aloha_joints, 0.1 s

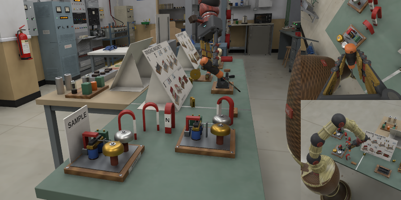R joints 41 27 24 101 31 60 75, 429 -180 225, -4 61 -79, 64 -59 -48, 32. Torso joints 406. Base. Camera 445 798 400, 21 -93 -31, -98 -20 -5
[0.708, 0.474, 0.421, 1.759, 0.534, 1.039, 1.315, 0.24, 0.406, 0.000, 0.000, 0.000]

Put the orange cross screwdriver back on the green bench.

[0.700, 0.546, 0.361, 1.657, 0.324, 1.017, 1.685, 0.00, 0.406, 0.000, 0.000, 0.000]
